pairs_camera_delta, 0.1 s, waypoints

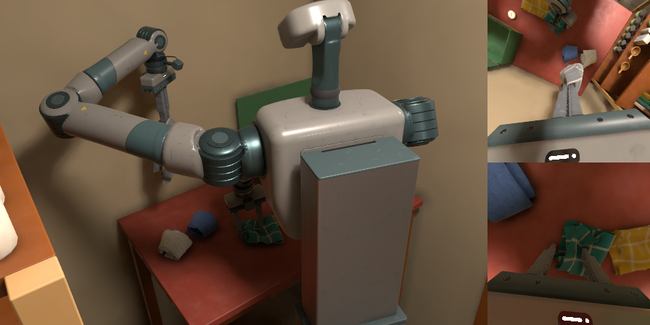R 23 238 1490, 13 84 52, 93 -29 24, 66. L -253 -138 1383, 6 85 53, -36 51 -78, 2. Base. Camera 980, -7 -86 -50

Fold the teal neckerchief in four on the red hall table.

R: position x=-8 y=+2 z=-1 rotation rx=+0.1 ry=+0.2 rz=-0.1 | L: position x=+0 y=+0 z=+0 rotation rx=+0.4 ry=+0.6 rz=+0.2 grip=+4 | base forward=+0 left=+0 turn_left=+0.0
